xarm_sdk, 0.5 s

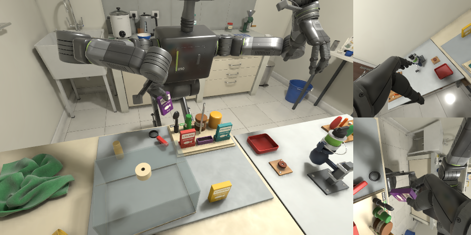R 343 -198 189, -18 55 -82, -86 -50 -15, 11, tips 15 35 124, 24 60 125, 7 60 125, -10 43 56, -22 42 51. L 465 274 326, 0 0 -100, -100 0 0, 96, tips 15 12 123, 21 -106 124, 4 -106 125, -13 -107 122, -28 -104 102. Base. Camera 886 -328 550, -73 25 -64, 31 95 2
right.set_servo_cartesian([343.4, -198.3, 189.4, -169.6, 33.8, -54.0])
right.set_gripper_position(95)
right.move_thumb(15.4, 34.5, 123.5)
right.move_index(23.6, 60.2, 125.0)
right.move_middle(6.8, 60.4, 124.7)
right.move_ring(-9.9, 42.7, 55.7)
right.move_little(-21.8, 41.6, 50.8)
left.set_servo_cartesian([465.4, 273.7, 325.8, -180.0, 0.0, -89.9])
left.set_gripper_position(850)
left.move_thumb(15.1, 12.0, 123.1)
left.move_index(21.1, -105.7, 124.2)
left.move_middle(4.0, -106.2, 125.3)
left.move_ring(-12.5, -106.9, 121.5)
left.move_little(-28.1, -104.4, 102.2)
base.move(0.0, 0.0, 0.0)

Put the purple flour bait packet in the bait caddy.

right.set_servo_cartesian([325.2, -136.0, 195.3, -167.5, 35.1, -21.0])
right.set_gripper_position(0)
right.move_thumb(16.8, 50.2, 118.8)
right.move_index(22.7, 52.5, 122.8)
right.move_middle(5.8, 53.1, 121.7)
right.move_ring(-10.1, 42.5, 55.7)
right.move_little(-21.4, 41.6, 50.8)
left.set_servo_cartesian([465.3, 274.0, 326.0, -180.0, -0.1, -90.0])
